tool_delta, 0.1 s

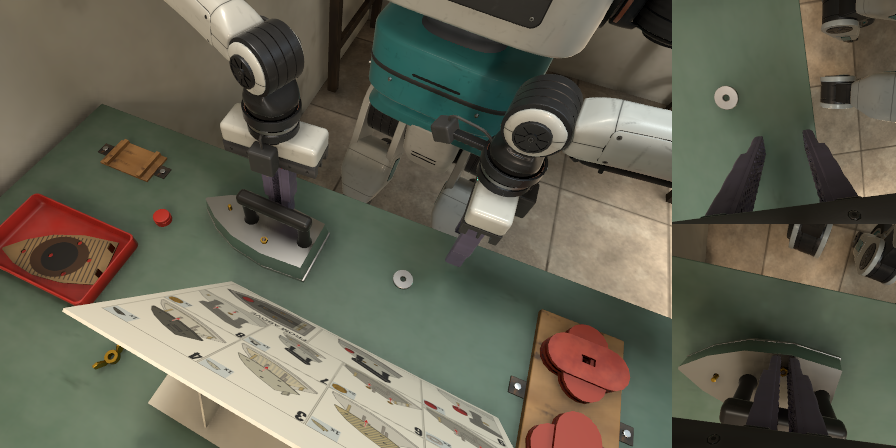R -64 524 350, -1 100 -4, 94 0 -35, 9. L 210 527 289, 0 100 0, 41 0 91, 46. Base. Camera 580, 3 86 52, 100 -4 0

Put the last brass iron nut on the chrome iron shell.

R498502501502500555510 L500500500 B500500500
